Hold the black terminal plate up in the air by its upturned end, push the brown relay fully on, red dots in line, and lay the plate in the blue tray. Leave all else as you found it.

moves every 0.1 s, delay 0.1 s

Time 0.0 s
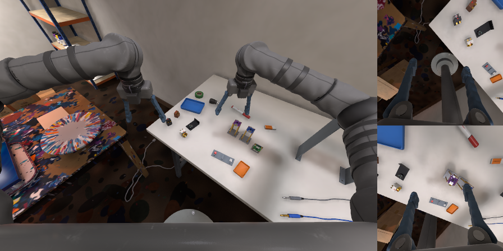C551 R548617357500600500600500500124e611566304 L454606337500600500600500500124e378548303

hold
R497500501501499500500 L501500504500498500500
R493500504502496501460 L504500509500496500460
R484500508505492502460 L509500520500491500460
R475500512508487503460 L515500532500485500460
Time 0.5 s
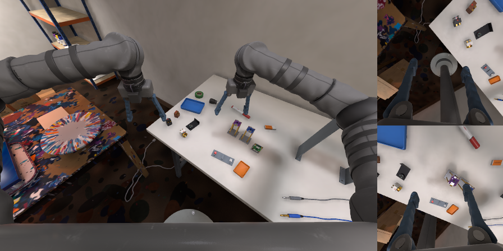C551 R547617358500600502600500502113e611566304 L455606339500600500600500503113e379548303

R467502515511484504460 L519502542500480500460
R462505517512482505460 L522504548500477500460
R461512518513481505460 L522511550501476500500
R460521519513480506466e481539500 L523519551501476500500e539511522
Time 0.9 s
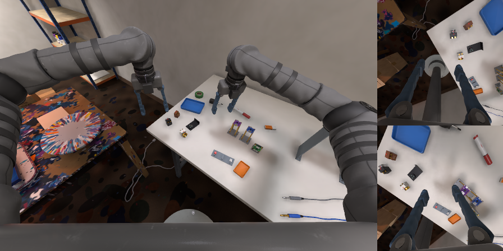C551 R535618363494599513598504521052e606571306 L462607353500600499597500526084e388546310

R460529519513480506500e480545497 L523528551501476500500
R460534519514480506500e480547493 L523534551501476500500
R463536517514480505500e483546490 L523537551502476500500
R468537514514480505500 L523538551502476500500
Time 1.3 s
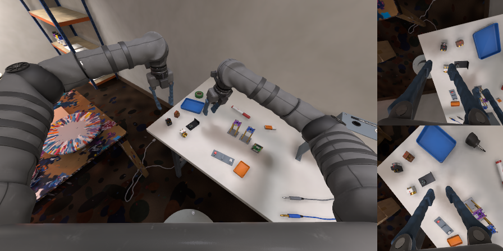C551 R522628370483595524589505545032e599584306 L470616370500600498585501553044e403550317

R477535511513482505500 L522538549502476500500
R486531507512484505500 L520539545502476500500
R494523503510487504500 L515538535502476500500
R498515501 L510537523502476500500
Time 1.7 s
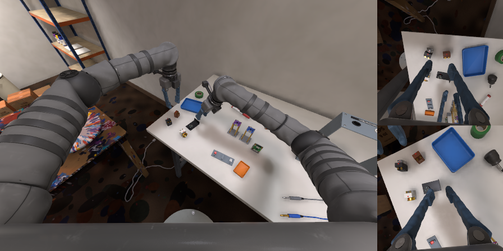C551 R514639373472590533577501563032e595597302 L477629386500600498567501574044e423558322

R500508500503496502500 L505531512502480500500
L502523505502485500500
L500515502502491500500
hold
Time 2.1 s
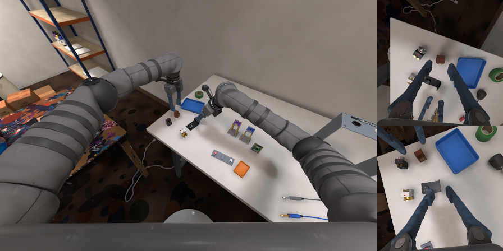C551 R514642373468588534574500567032e597601298 L479639391500600499548501588044e432563323

L500503500
hold
hold
hold
R499503501 L500503500
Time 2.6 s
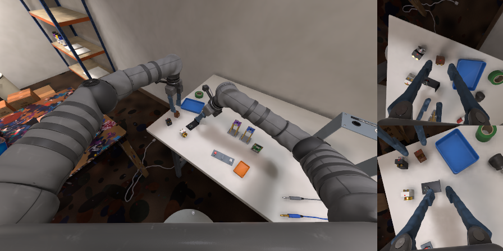C551 R514642373468588535574500567032e597601298 L479640391500600500546500589044e432564322

R497507503 L500508500
R495514505 L500516500
R493521508 L501523500
R492525509 L501527500
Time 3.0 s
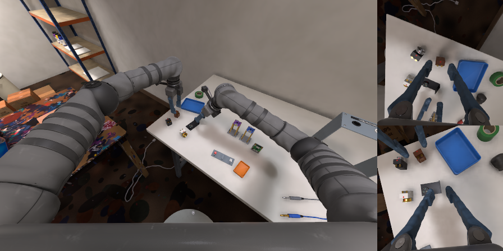C551 R513645374468588534574500567032e596602298 L479644391500600500546500589044e432566322

R491525509 L500528500
R493520507 L500523500
R495514506 L500516500
L501509500
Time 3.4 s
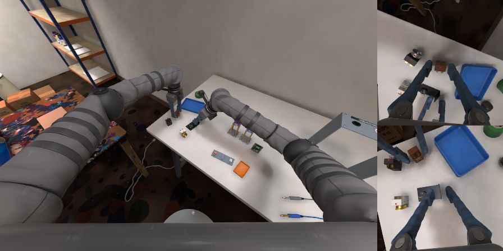C551 R510653377468588534574501567032e592605298 L479653391500600500546500589044e435571322

hold
R500501500 L500501500
R500500500501500500468 L500500500500500500460
L500500500500500500460
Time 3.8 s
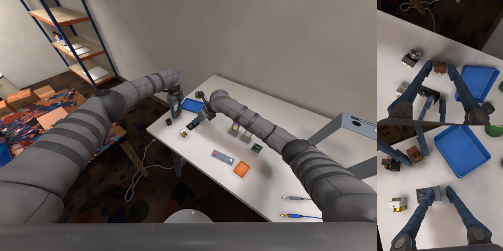C551 R509654378468588535574500567032e590606298 L479654391500600500546500589044e435572321

R500500500 L500500500500500500460
L500500500500500500461
hold
hold
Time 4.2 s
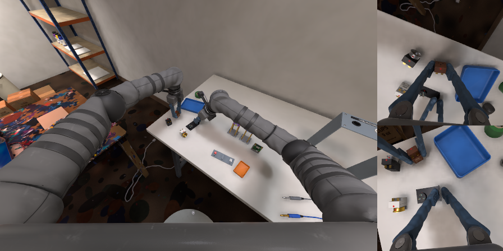C551 R509654378468588535574500567002e591606298 L479654391500600500546500589029e435572321

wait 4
R500495500 L500495500
R500490500 L500489500
R500479500 L501478499
R500469501501499500500 L501469498499500498500
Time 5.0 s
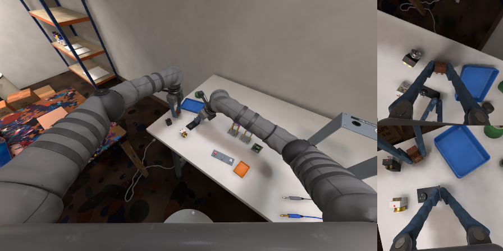C551 R509653378468588535574500567001e591606298 L479653391500600500546500589029e435571321

R498460503503496502500 L503460494499500494500
R496458504506493504500 L505455489499500489500e464478500
R494461506510489506500 L509457483499500484500
R493468507512486508500 L512462478498501480500
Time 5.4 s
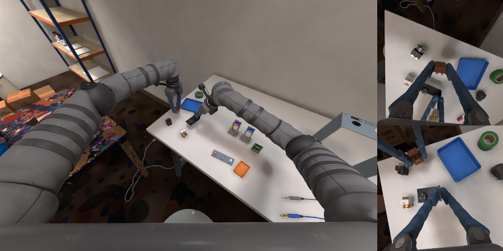C551 R509641379465586537571499570001e593601300 L480640389506600500546497589029e427565322

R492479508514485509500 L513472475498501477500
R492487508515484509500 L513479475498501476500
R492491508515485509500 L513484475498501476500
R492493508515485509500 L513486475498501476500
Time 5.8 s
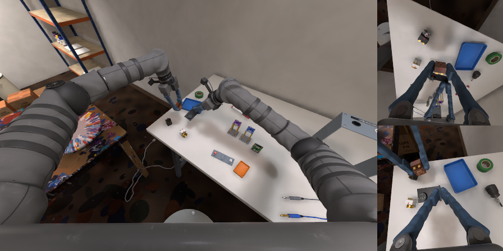C551 R506632381451576542559493581001e597602297 L484629381530596499545487588029e410564319

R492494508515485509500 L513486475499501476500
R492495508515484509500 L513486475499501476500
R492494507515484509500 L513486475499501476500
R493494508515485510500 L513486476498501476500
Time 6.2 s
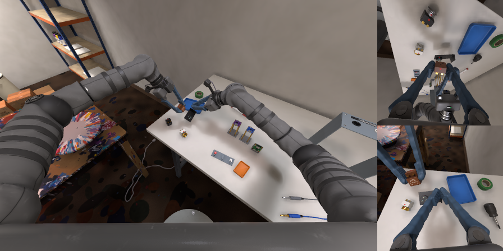C551 R503630384436563544544484588000e598607293 L489624373555584498541476588029e397571312

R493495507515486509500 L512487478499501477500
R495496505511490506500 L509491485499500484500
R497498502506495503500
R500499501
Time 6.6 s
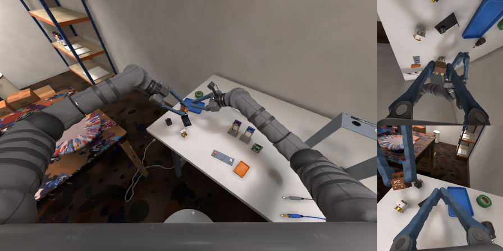C551 R501628386423549541531472591000e597610291 L493620365574567496534467588029e389580305

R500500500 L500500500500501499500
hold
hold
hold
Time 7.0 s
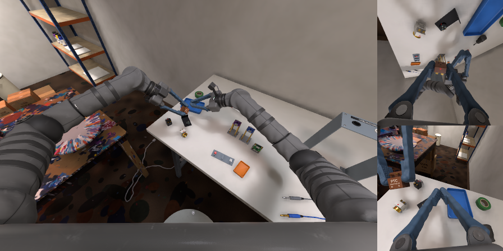C551 R501628387422547541530471591000e597610291 L493620365576565496534467588029e388581305

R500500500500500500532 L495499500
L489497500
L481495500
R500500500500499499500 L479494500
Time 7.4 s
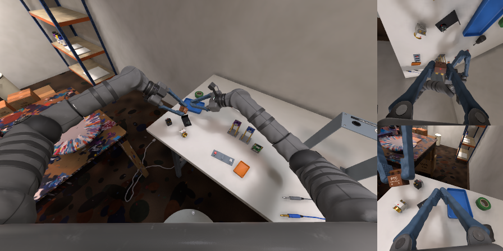C551 R501628387422547541530471591000e597611291 L491619365576565496534467588029e387581304

R499500501499497496500 L483495500
R497501501497494493500
R496501502496490489500
R495502503494488487500 L499500500
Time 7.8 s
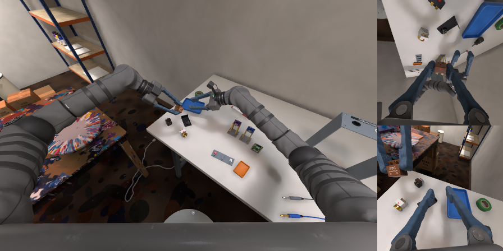C551 R500628387423552536524471593032e596609293 L486618365576565496534467588029e384580302

R495502503494486485500
R496504503494486484500
R496507503494485483500
R496512503493485483500
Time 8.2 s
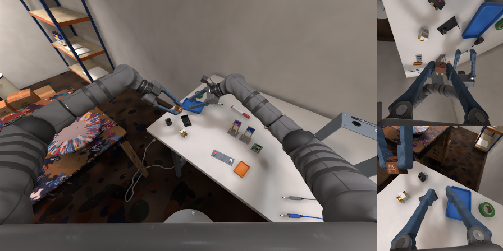C551 R499629388428567520504475597032e590599303 L486618365576565495534467588029e384580302

R496518503493485483500
R496522502494486483500
R498523501494486484500
R499522500495487485500
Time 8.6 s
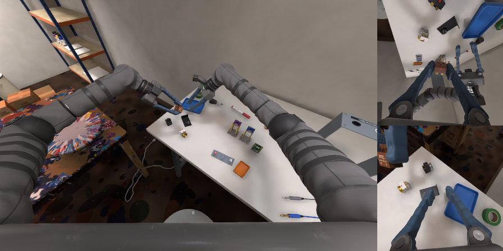C551 R497636389441580502483484597032e577590313 L486618365576565495534467588029e384580302

R501517500496490488500
R501512499497493491500
hold
R500503500
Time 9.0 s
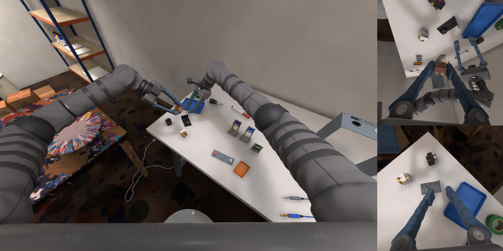C551 R498641389452587491470493595032e564583318 L486618365576565495534467588029e384580302

hold
hold
hold
R498503500
R496507499
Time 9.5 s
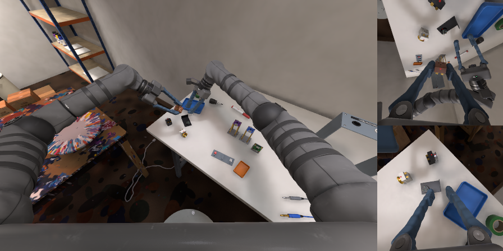C551 R497642389453588491469493595032e562582318 L486618365576565495534467588029e384580302

R492514498
R488520498
R486524498
R487525498
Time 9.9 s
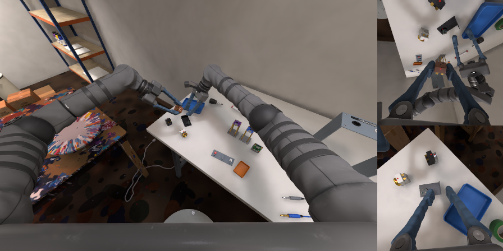C551 R495647388453588491469493595032e559584318 L485618365576565495534467588029e384580302

R489520498
R493514499501500499500
R496508499
hold
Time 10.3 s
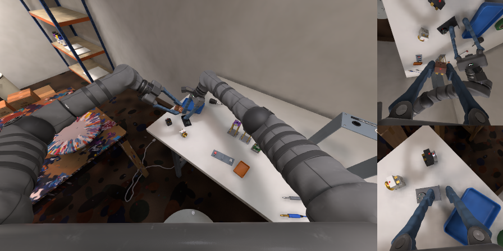C551 R491653388453588491469493595032e554586317 L486618365576565495534467588029e384580302

hold
R500500500500500500468
hold
hold
hold
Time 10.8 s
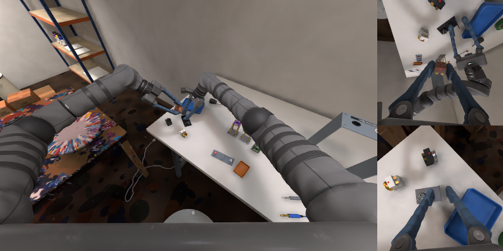C551 R491654387454588491469493595032e554586317 L486618365576565495534467588029e384580302

hold
hold
hold
hold
